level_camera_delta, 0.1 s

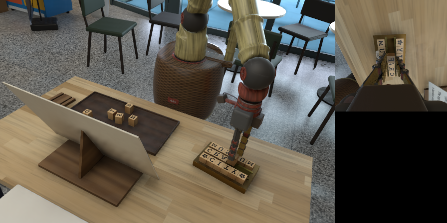R 254 580 604, 1 100 1, -59 1 -81, 25. Base. Camera 668, 4 59 81, 100 -7 0

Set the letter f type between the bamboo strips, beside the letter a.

R499510501500500500475
